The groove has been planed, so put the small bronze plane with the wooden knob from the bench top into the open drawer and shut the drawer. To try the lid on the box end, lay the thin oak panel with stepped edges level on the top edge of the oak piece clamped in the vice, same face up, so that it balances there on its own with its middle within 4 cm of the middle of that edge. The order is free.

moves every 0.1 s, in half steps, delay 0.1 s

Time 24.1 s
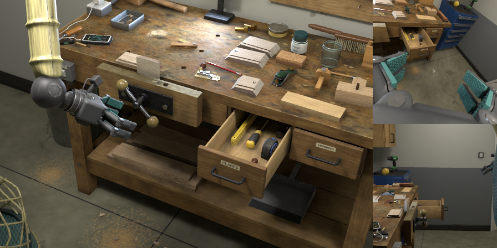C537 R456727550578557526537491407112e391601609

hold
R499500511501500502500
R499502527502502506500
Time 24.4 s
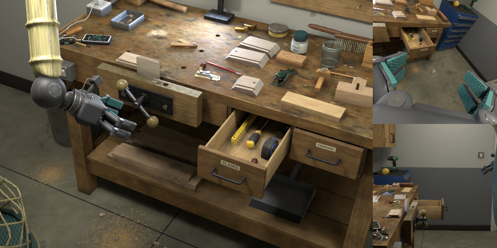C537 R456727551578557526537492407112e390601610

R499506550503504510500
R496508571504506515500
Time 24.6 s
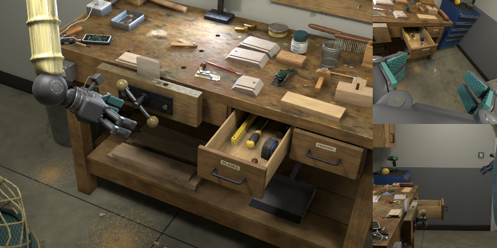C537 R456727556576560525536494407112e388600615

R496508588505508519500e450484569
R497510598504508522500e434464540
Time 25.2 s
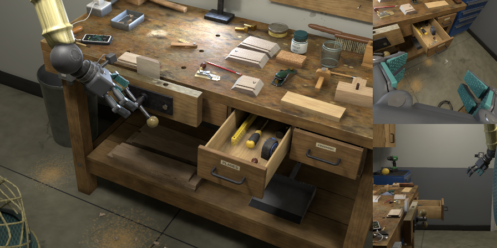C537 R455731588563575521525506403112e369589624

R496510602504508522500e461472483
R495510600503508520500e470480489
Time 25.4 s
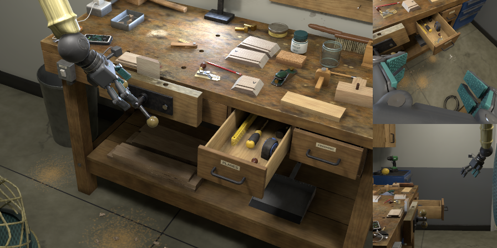C537 R454733600557580520521509403112e364586623

R496512602503510520500e482482478
R498512602503512520500e498482453
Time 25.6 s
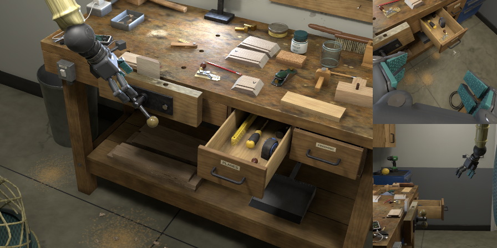C537 R454734611552584518516511402112e362585622

R498512596502510516500e514484428
R497512585502508514500e531490405
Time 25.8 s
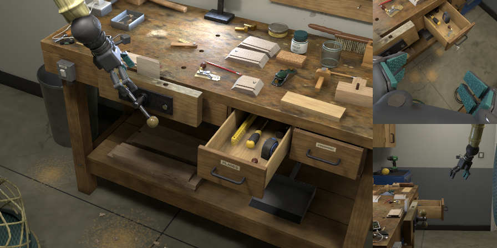C537 R453735622547587516511512401112e363583616

R497512583502510514500
R497512592501510512500
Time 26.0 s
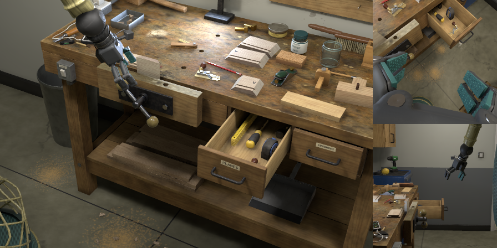C537 R453737631543589514506513401112e368583603

R498514596501512512500
R498516602499512513500
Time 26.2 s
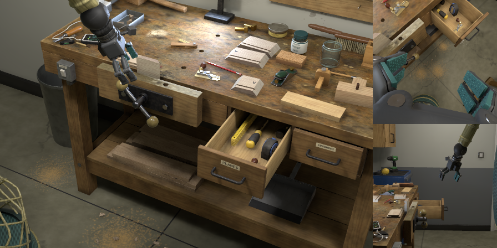C537 R453738642540591512500513401112e375586595

R496516604499512513500
R496516602499514511500
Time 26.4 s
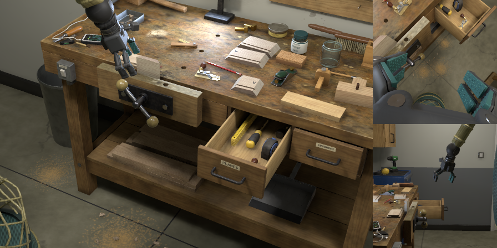C537 R452740653536593509495512401112e381590595

R495516600498514509500
R496516602498514509500
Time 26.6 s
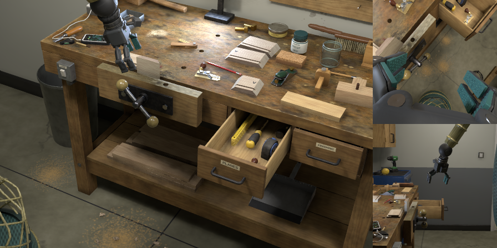C537 R452742664533594506488511401112e385594602

R498516602498514507500
R497518600497514505500
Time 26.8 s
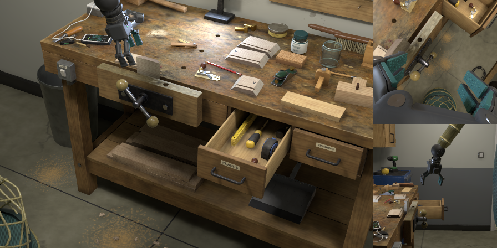C537 R452744676531595503483509402112e388598609

R497518600497514503500
R498518602497512503500
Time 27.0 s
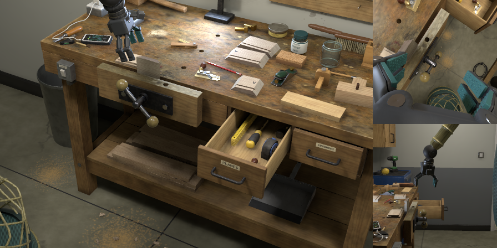C537 R451746687529596500477507403112e389602618

R498518602496514501500
R497520600496514499500
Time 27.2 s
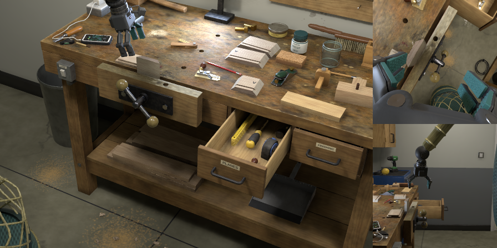C537 R451748698528596497472505404112e390607628

R497520600496514499500
R497518600496514499500
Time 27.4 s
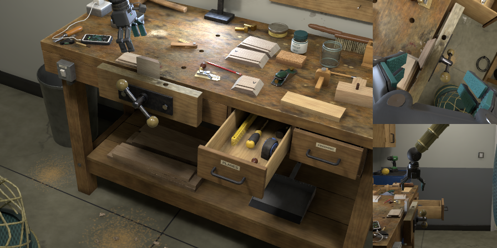C537 R450750709528596493466503406112e389612638

R498518598495514497500e509560566
R499518591497512497500e528566542
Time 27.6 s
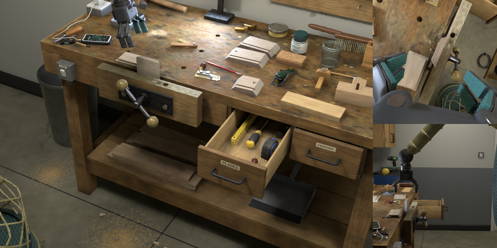C537 R450752720528595489461501408112e390619645

R500516579497510497500e532566529
R498510556498508499500e527554518
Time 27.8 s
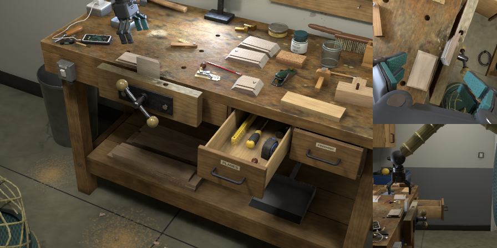C537 R450754729528595487457500410112e394627649

R499506535499506498500e522538507
R500502516e512518499
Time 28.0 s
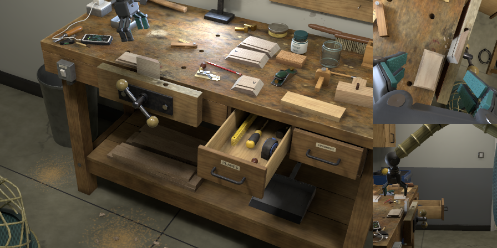C537 R450755734528595485455499411112e396631650

hold
hold
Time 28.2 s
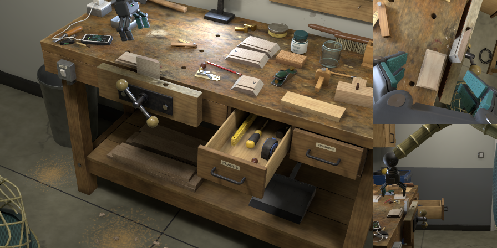C537 R450755734528595486455500411112e397632650

hold
R499516498500500500497
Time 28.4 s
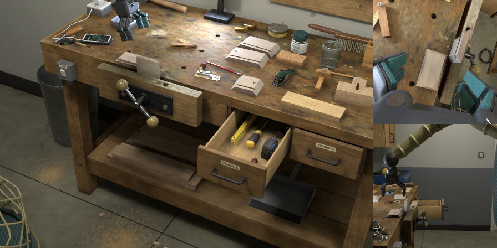C537 R450755734528595486455500411112e397632650

R499536498500500500489e516524500
R499560498e527542501
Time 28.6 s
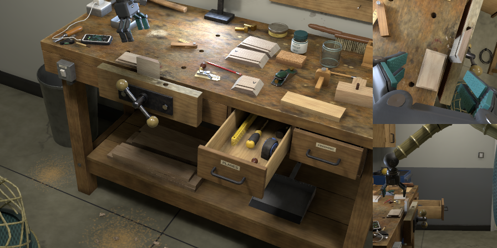C537 R450758734528595486455500411101e398635650

R501578496500502500495e538560496
R499582496e533562500
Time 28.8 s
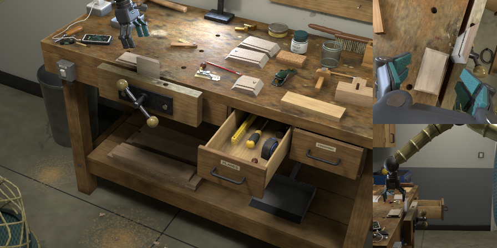C537 R450767733528595485454500411096e402641650

R499574498
R499556498
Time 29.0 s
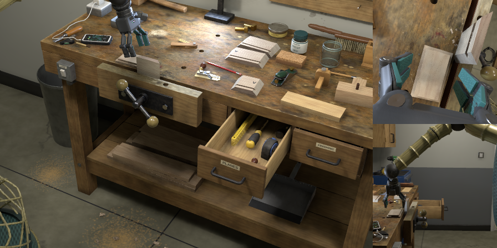C537 R450776733528595485454500411096e404647651

R498536501
R498518501
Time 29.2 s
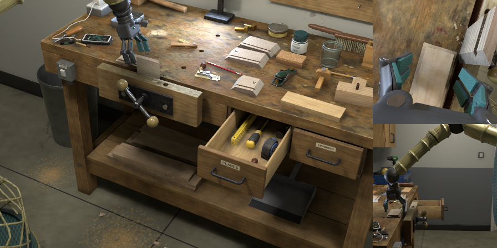C537 R450780733528595485454500411096e405650652

hold
hold
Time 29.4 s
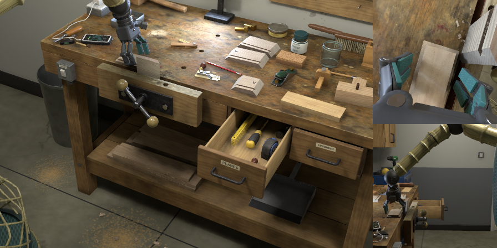C537 R450781733528595485454500411096e405650653

R500498500500500500460
R500498500500500500460
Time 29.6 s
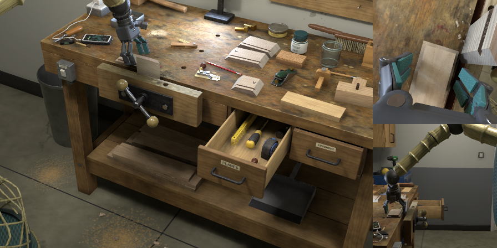C537 R450781733528595485454500411094e404650653

R500500500500500500460
R500500500500500500460
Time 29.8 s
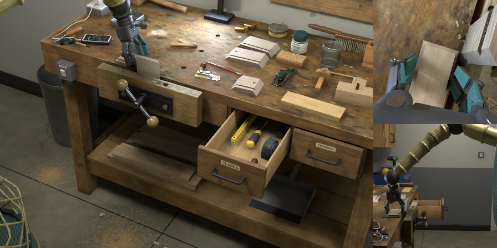C537 R450781733528595485454500411080e404650653

R500500500500500500490
R500500500500500500490
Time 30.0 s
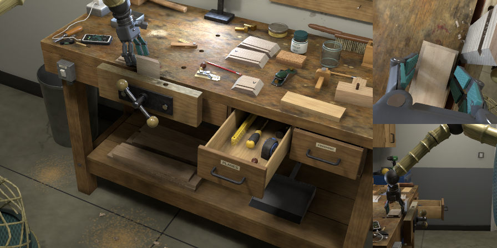C537 R450781733528595485454500411080e404650653

R500500500500500500490
hold
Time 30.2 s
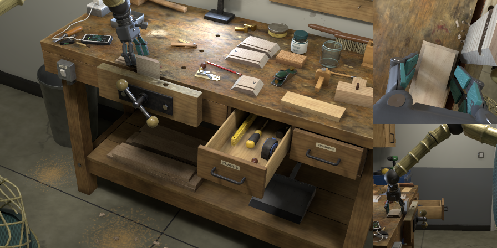C537 R450781733528595485454500411080e404650653

hold
hold
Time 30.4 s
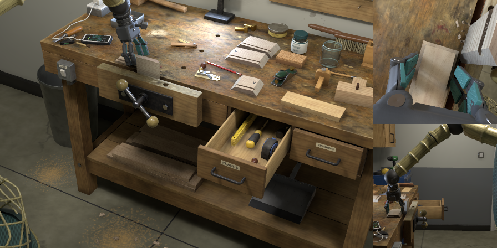C537 R450781733528595485454500411080e404650653

hold
R500482500
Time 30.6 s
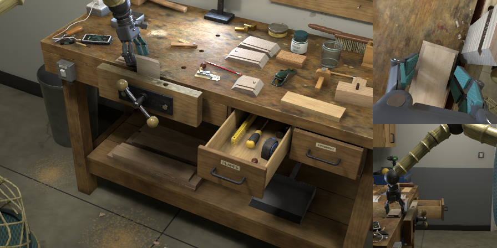C537 R450781733528595485454500411080e404650653

R500462500
R499434498
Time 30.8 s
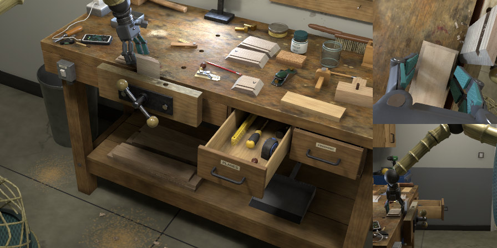C537 R450777733528595485454500411080e404647652

R499416496e495452472
R507406486e498446461
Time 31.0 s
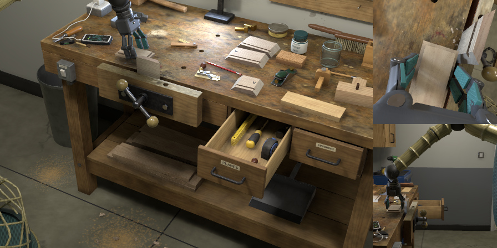C537 R450768733528595485454500411080e403642649

R519418468500502500500e501450454
R537454443
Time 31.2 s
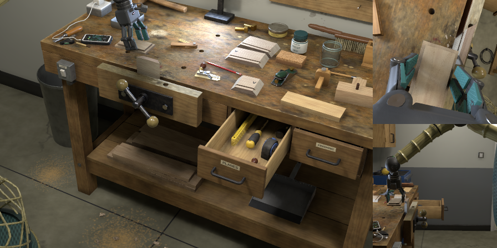C537 R452758730529595485454500411080e403636644

R548494421501504502500
R553512416
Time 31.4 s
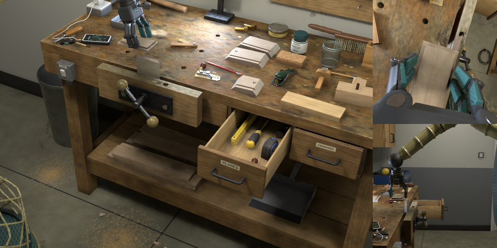C537 R457757721528595485452500412080e405633637

R546514424500502500500e526498450
R533510444
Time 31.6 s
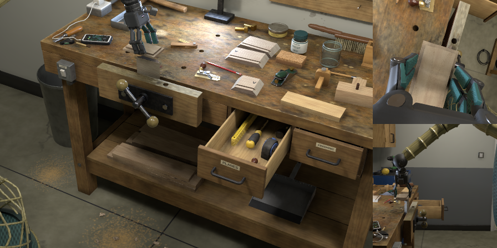C537 R463759712527595485452500412080e408633631

R520506464498502501500
R508502483
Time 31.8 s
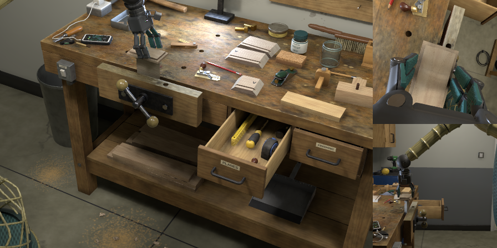C537 R465760708527595485451500413080e410633629

hold
R500498500499500498500
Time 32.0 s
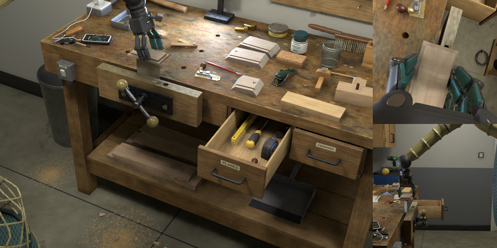C537 R465760708527595484451500413080e410633629

hold
hold
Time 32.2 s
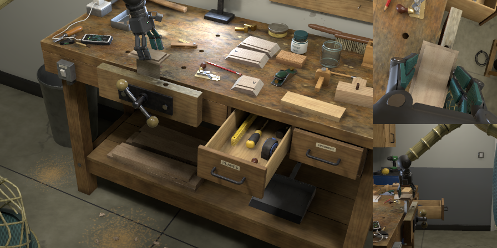C537 R466760708528595484451500413080e409633629

R500506500
R500512500
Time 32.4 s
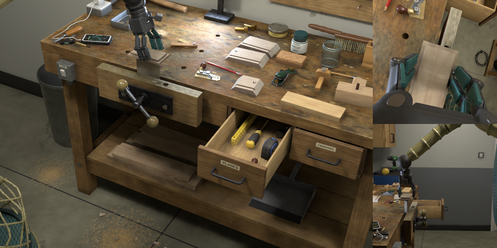C537 R466760707528595484451500413080e409633629

R499516502
R499512502
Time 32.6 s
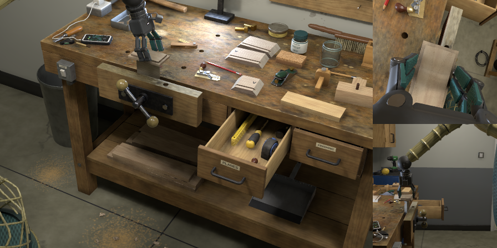C537 R466762708528595484451500413080e410634630

R498508501
R500502500500500500516
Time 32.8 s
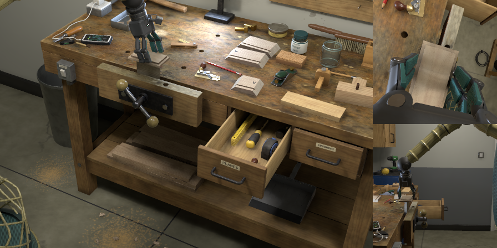C537 R466763708528595484451500413080e410634630

hold
hold
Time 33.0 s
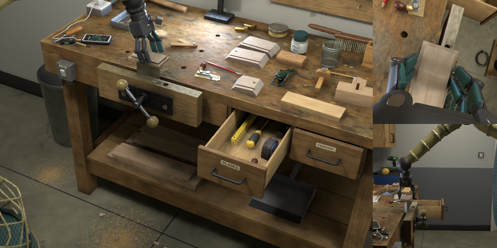C537 R466763708528595484451500413094e410635630

hold
hold
